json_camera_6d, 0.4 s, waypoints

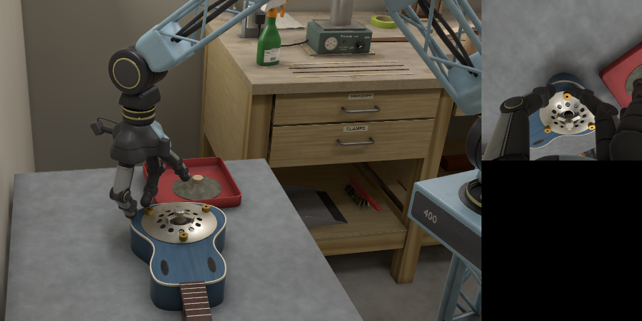R -199 81 1315, -7 89 46, 46 -38 81, 24, tips 0 -23 176, 30 124 157, 0 24 178, -30 124 157. Camera 780, 7 -88 -46
{"arm": {"position": [-0.199, 0.081, 1.315], "rotation": [-0.887, -0.268, 0.377, 0.457, -0.376, 0.806], "gripper": 0.024, "thumb": [0.000, -0.023, 0.176], "index": [0.030, 0.124, 0.157], "middle": [0.000, 0.024, 0.178], "ring": [-0.030, 0.124, 0.157]}}

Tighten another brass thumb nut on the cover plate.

{"arm": {"position": [-0.198, 0.071, 1.309], "rotation": [-0.916, -0.240, 0.321, 0.394, -0.394, 0.830], "gripper": 0.027, "thumb": [0.000, -0.026, 0.176], "index": [0.030, 0.125, 0.157], "middle": [0.000, 0.024, 0.178], "ring": [-0.030, 0.124, 0.158]}}
